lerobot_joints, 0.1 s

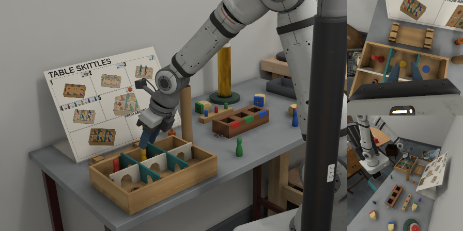R joints -34 12 123 -2 18 3, 482 282 102, 38 24 -89, 55 -84 1, 30. Torso joints 381. Camera -613 614 641, 87 -33 -38, -37 -93 -5
{"j1.pos": -34.0, "j2.pos": 11.6, "j3.pos": 123.2, "j4.pos": -2.2, "j5.pos": 18.3, "j6.pos": 2.6, "grip.pos": 27, "t1.pos": 380.6}

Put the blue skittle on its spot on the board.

{"j1.pos": -29.3, "j2.pos": 8.3, "j3.pos": 125.5, "j4.pos": 0.1, "j5.pos": 19.5, "j6.pos": -0.6, "grip.pos": 34, "t1.pos": 380.5}
